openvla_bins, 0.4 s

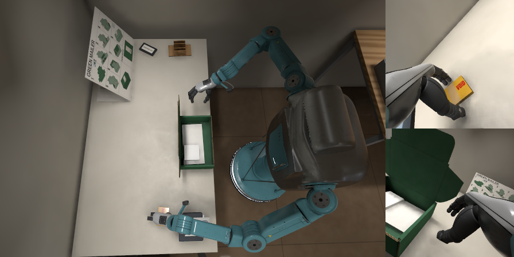R 32 -144 1200, -21 62 75, -97 -3 -24, 52, tips 15 13 124, 21 80 125, 4 80 125. L -146 426 1122, -4 31 95, 100 8 2, 73, tips 15 -2 124, 21 -91 126, 4 -90 125. Base. Camera 1218, 3 -32 -95

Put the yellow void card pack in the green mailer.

128 128 128 128 128 128 138 128 128 128 128 128 128 128 128 128 128 128 128 128 128 128 156 128 123 128 128 132 128 128 133 128 128 128 128
